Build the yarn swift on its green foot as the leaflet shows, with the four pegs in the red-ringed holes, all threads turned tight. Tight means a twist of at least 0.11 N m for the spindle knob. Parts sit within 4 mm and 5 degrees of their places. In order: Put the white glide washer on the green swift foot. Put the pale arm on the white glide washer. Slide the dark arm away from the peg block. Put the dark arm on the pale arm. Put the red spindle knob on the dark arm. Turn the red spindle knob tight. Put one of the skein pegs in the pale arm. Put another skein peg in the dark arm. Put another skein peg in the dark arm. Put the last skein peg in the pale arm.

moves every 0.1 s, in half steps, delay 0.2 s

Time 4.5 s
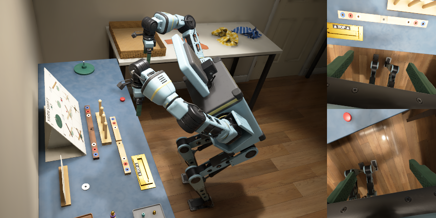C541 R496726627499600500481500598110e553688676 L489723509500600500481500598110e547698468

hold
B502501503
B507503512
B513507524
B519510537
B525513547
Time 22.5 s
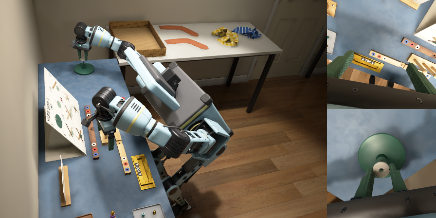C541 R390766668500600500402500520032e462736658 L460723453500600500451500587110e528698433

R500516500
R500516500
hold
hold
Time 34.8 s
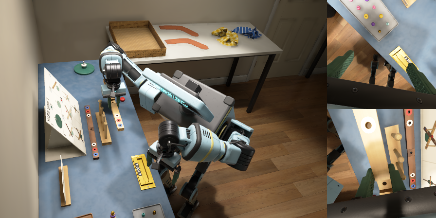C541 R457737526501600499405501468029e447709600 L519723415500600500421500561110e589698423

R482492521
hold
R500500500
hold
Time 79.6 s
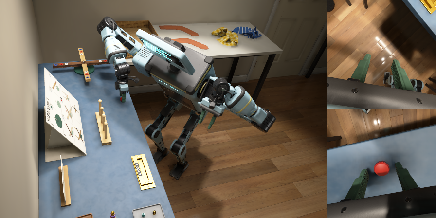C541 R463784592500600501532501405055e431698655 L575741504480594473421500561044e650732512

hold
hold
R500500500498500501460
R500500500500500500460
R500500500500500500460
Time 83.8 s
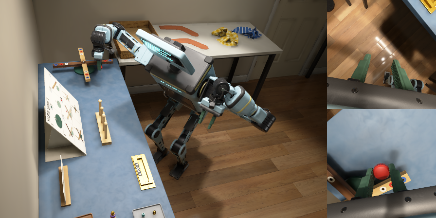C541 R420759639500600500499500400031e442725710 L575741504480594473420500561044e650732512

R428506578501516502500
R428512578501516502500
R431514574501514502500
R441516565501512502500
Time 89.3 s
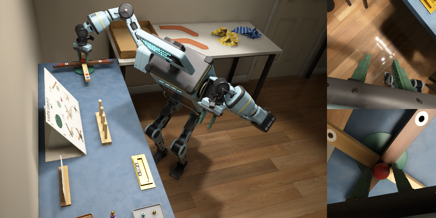C541 R389769668499600500594501466043e457688694 L575741504480594473420500561044e650732512

R500502500498388501500
R499500498500384500500
R499500498500384500500
R500500500499384498500
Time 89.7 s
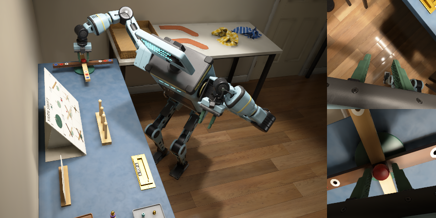C541 R390769668500600500590500544043e455700706 L575741504480594473421500561044e650732512

R501500502499384498500
R500500500500386500500
R500500500500386500500
R500500500500384500500
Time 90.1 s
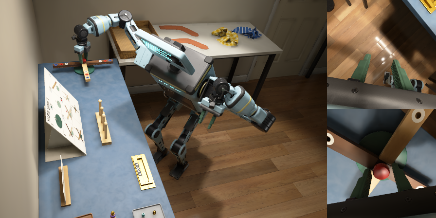C541 R389769668500600500524500597043e453708711 L575741504480594473421500561044e650732512

R500500500500384500500
R500500500500386500500
R499500498500390500500
R500500500500392500500e494512502
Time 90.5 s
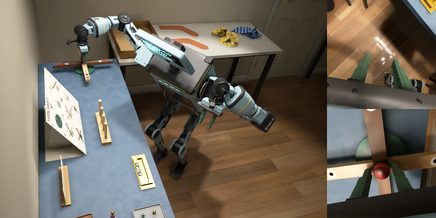C541 R390769668500600500441500581043e451715714 L575741504480594473421500561044e650732512

R500500500499390498500
R500500500500386500500
R500500500500384500500
R500500500500384500500
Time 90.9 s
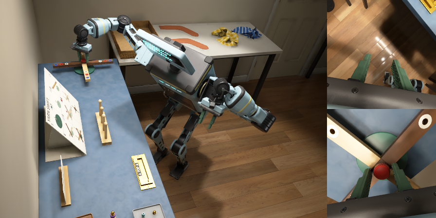C541 R389769668500600500401500510043e450718715 L575741504480594473421500561044e650732512

R500500500500386500500
R500500500500386500500
R500500500500384500500
R500500500500384500500
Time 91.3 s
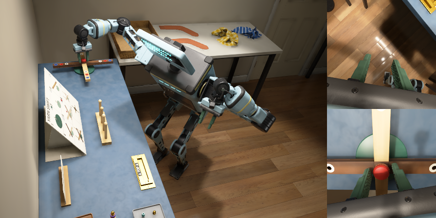C541 R390769668500600500428500431043e450722716 L575741504480594473421500561044e650732512

R500500500500384500500
R500500500500392500500
R500500500500432500500
hold
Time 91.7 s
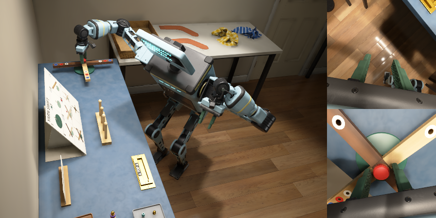C541 R390769668500600500496500400043e449724716 L575741504480594473420500561044e650732512

hold
hold
R500500500500500500495
hold
R500500500500500500495
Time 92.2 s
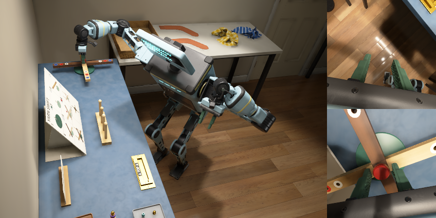C541 R390769668500600500516500401042e449725716 L575741504480594473420500561044e650732512

R500500500500500500495
hold
R500500500500500500495
hold
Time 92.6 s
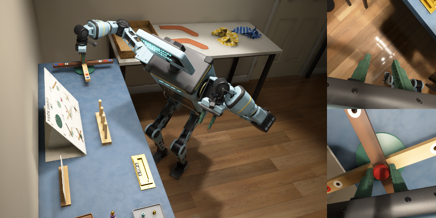C541 R390769668500600500516500401033e449725716 L575741504480594473420500561044e650732512

R499500498500500500495
R499500498500526500500
R499500498500574500500
R499500498500606500500
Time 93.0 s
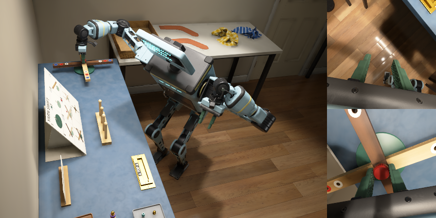C541 R390769669500600500508500400030e449725716 L575741504480594473421500561044e650732512

R500500500500614500500e501490497
R500500500500616500500
R500500500501618502500
R500500500501616502500
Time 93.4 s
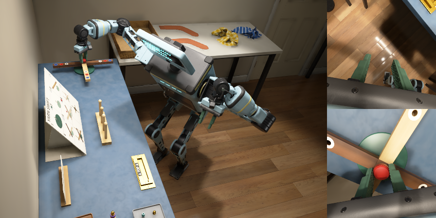C541 R390769668500600500432500427030e449722716 L575741504480594473420500561044e650732512

R500502500500616500500
R500502500500616500500
R500502500500616500500
R502502499500618500500
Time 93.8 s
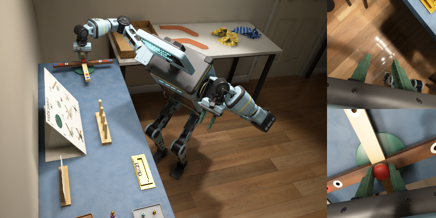C541 R389769668500600500400500506030e451718715 L575741504480594473420500561044e650732512

R502502499502618499500
R502502499502616499500
R502502499500616500500
R502502499500616500500
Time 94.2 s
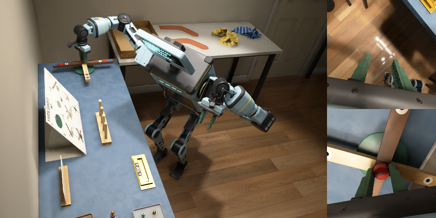C541 R389769668500600500433500574030e451714713 L575741504480594473420501561044e650732512

R502502499502616499500
R502502499502616499500
R502502499502616499500
R502502499502616499500
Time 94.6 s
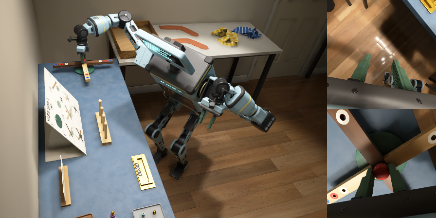C541 R389769668500600500514500599030e453707710 L575741504480594473420501561044e650732512

R502504499502616499500
R502504499502616499500
R502504499502616499500
R502504499502616499500
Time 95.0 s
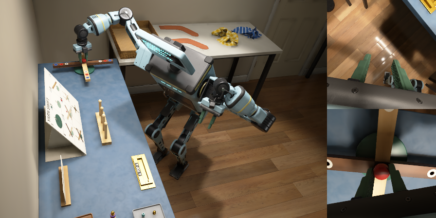C541 R389769668500600500590501543030e455697704 L575741504480594473420500561044e650732512

R502504499502618499500
R502504499500592500500
R502504499500544500500e501492491
R502504499499512498500
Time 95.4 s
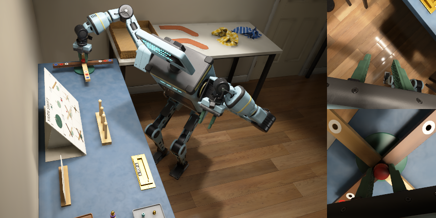C541 R389769668499600500593501464030e456690697 L575741504480594473420500561044e650732512

hold
hold
R500500500500500500500
hold
hold
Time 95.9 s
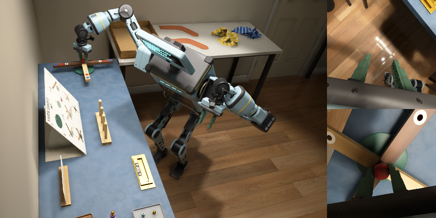C541 R389769668499600500591500458030e456690697 L575741504480594473420500561044e650732512

hold
R500500500500500500512
hold
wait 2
R500500500500496500500
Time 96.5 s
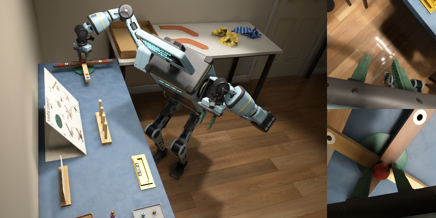C541 R389769668499600500591500458042e456690697 L575741504480594473420500561044e650732512

R500502500499460498500e495532532
R502502499499418498500
R500502500500396500500
R500500500500392500500
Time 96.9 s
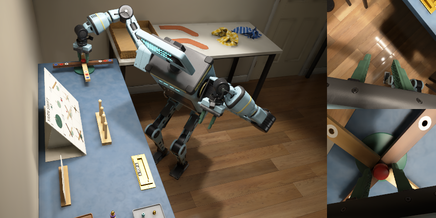C541 R389769668500600500599500488042e455695702 L575741504480594473421500561044e650732512

R501500497500392500500
R500500500500392500500
R500500500499392498500
R500500500499392498500
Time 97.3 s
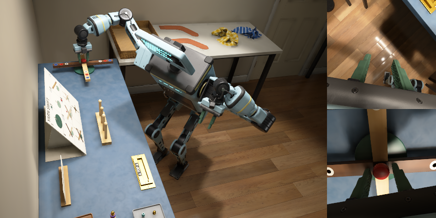C541 R390769668500600500577500564042e454704709 L575741504480594473421500561044e650732512

R500500500500390500500
R500500500500390500500
R500500500500392500500
R500500500499392498500
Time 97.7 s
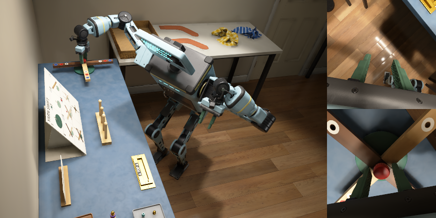C541 R390769668500600500504500600042e452711712 L575741504480594473421500561044e650732512

R500500500499392498500
R500500500500392500500
R500500500500392500500e497510503
R500500500500394500500
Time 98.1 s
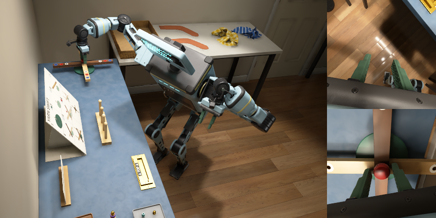C541 R390769668500600500430500572042e451716714 L575741504480594473421500561044e650732512

R500500500500394500500
R500500500500394500500
R500500500500392500500
R500500500500390500500
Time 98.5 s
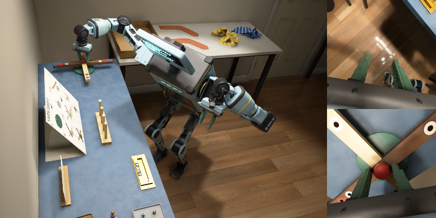C541 R390769668500600500400500499042e450719715 L575741504480594473421500561044e650732512

R500500500500392500500
R500500500499392498500
R500500500499390498500
R498500501500390500500
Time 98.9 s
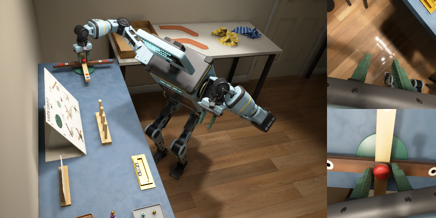C541 R390769668500600500433500426042e449723716 L575741504480594473420500561044e650732512

R500500500500392500500
R499500498500394500500
R500500500500424500500
R500500500500468500500
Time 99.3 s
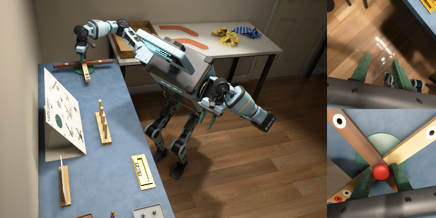C541 R390769668500600500498500400042e449725716 L575741504480594473420500561044e650732512

hold
R500500500500500500500
hold
R500500500500500500495
hold
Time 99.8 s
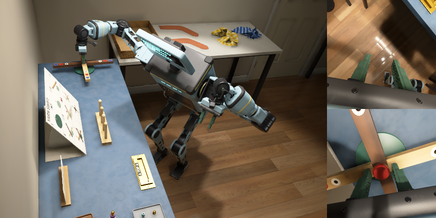C541 R390769668500600500523500403042e449726716 L575741504480594473420500561044e650732512

R500500500500500500495
hold
R500500500500500500495
hold
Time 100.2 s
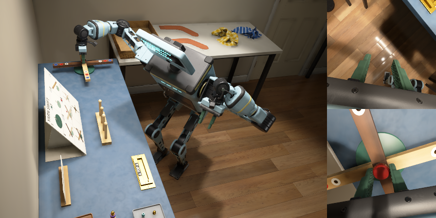C541 R389769668500600500523500403032e449726716 L575741504480594473420500561044e650732512

R500500500500502500500
R500500500500536500500e501504502
R500500500500582500495
R502500499500608500500
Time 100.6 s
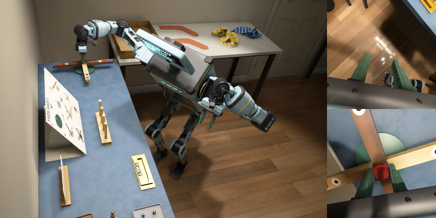C541 R389769669500600500519500402031e448726716 L575741504480594473420500561044e650732512

R502502499500616500500
R502502499500616500500
R500502500500616500500
R502502499500616500500
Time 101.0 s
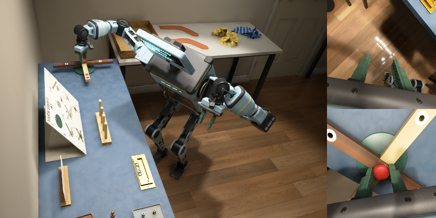C541 R389769669500600500442500419031e449723716 L575741504480594473420500561044e650732512

R502502499502616499500
R502502499502616499500e502486495
R502502499500616500500
R502502499500616500500
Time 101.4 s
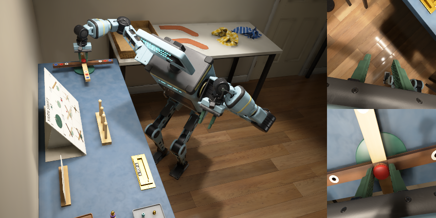C541 R389769668500600500400500492031e450719715 L575741504480594473420501561044e650732512

R502502499502618499500
R502502499502618499500
R502502499500616500500
R502502499500616500500
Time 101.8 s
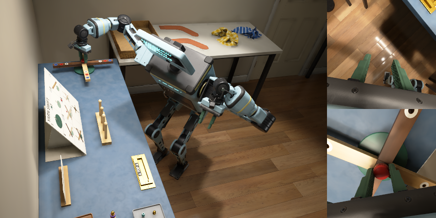C541 R389769668500600500431500572031e451714713 L575741504480594473420500561044e650732512

R502502499502616499500
R502502499502616499500
R502504499502616499500
R502504499502616499500
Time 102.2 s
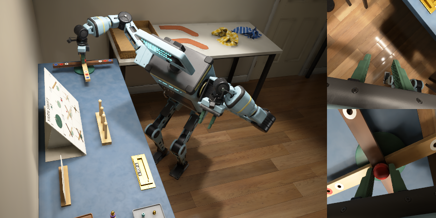C541 R389769668500600500512500599031e453707711 L575741504480594473420501561044e650732512

R502504499502616499500
R502504499502616499500
R503504501502616499500
R503504501502616499500
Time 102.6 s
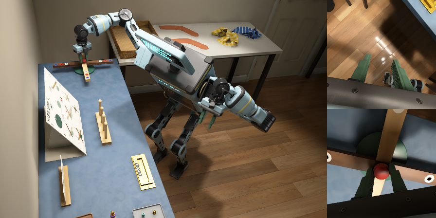C541 R389769668500600500577501563031e454702707 L575741504480594473420501561044e650732512

R503504501502616499500
R502504499501588497500
R502504499501548497500
R503504501500520500500
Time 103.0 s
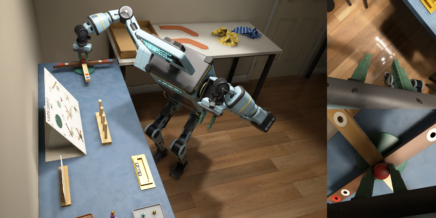C541 R389769668499600500596501473031e456692699 L575741504480594473420500561044e650732512

hold
hold
R500500500500500500500
hold
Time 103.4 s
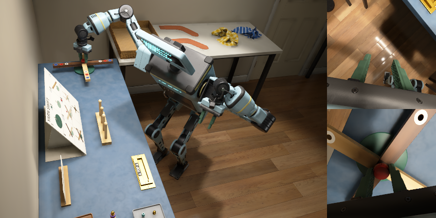C541 R389769668499600500591501459031e456691698 L575741504480594473420500561044e650732512

hold
hold
R500500500500500500512
hold
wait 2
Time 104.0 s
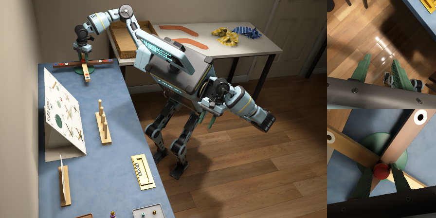C541 R389769668499600500591501459043e456691698 L575741504480594473420500561044e650732512

R500500500500490500500
R502502499499450498500
R502504499499410498500
R500502500500392500500
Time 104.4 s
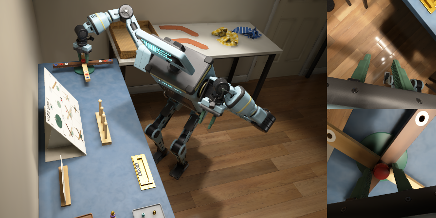C541 R390769668500600500597500474043e456693700 L575741504480594473420500561044e650732512

R500500500500388500500
R500500500500386500500
R500500500500386500500
R500500500500388500500
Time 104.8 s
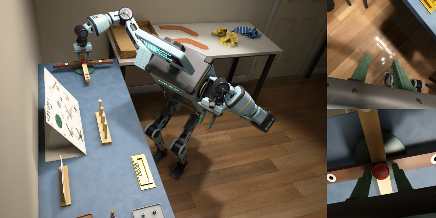C541 R390770668500600500584500554043e454702707 L575741504480594473421500561044e650732512

R500500500499388498500
R500500500499388498500
R500500500500388500500
R500500500500388500500
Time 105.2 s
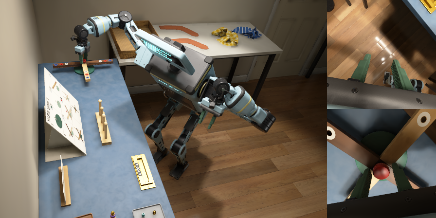C541 R390770668500600500514500599043e452710712 L575741504480594473421500561044e650732512

R499500498500386500500
R500500500500386500500
R500500500500388500500
R500500500500388500500
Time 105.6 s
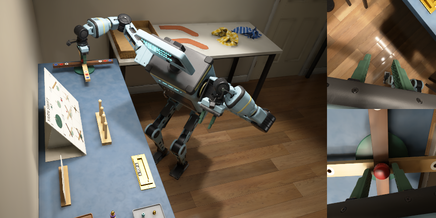C541 R390770668500600500435500576043e451716714 L575741504480594473420500561044e650732512

R500500500500388500500
R500500500499388498500
R500500500500386500500
R498500501500386500500
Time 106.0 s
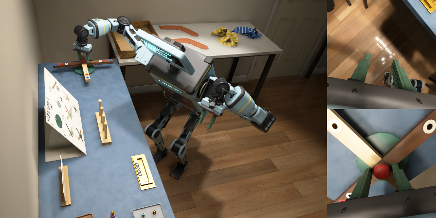C541 R390770668500600500400500501043e450720715 L575741504480594473421500561044e650732512

R500500500500388500500
R500500500500388500500
R500500500500388500500
R500500500500388500500
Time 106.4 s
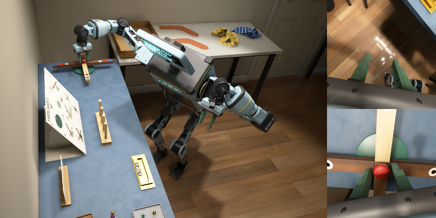C541 R390770668500600500434500425043e449724716 L575741504480594473421500561044e650732512

R500500500500394500500
R500500500500434500500
R500500500500476500500
hold
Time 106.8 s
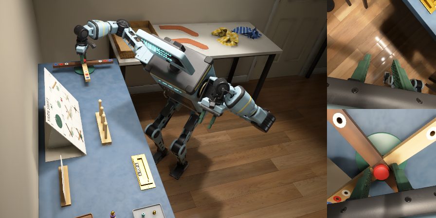C541 R390770668500600500498500400043e449726716 L575741504480594473420500561044e650732512

hold
R500500500500502500493
hold
hold
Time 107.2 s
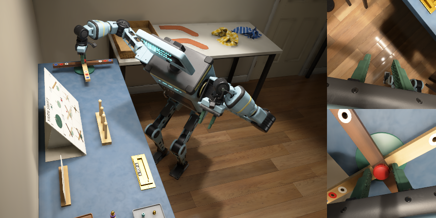C541 R390770668500600500500500400041e449726716 L575741504480594473420500561044e650732512

R500500500500500500493
hold
R499500498500500500493
hold
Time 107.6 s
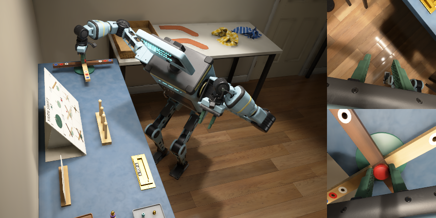C541 R390770669500600500500500400031e449726716 L575741504480594473421500561044e650732512

R499500498500500500493
R500500500500508500500
R500500500500548500500
R500500500500592500500e502494499
R499500498500612500500
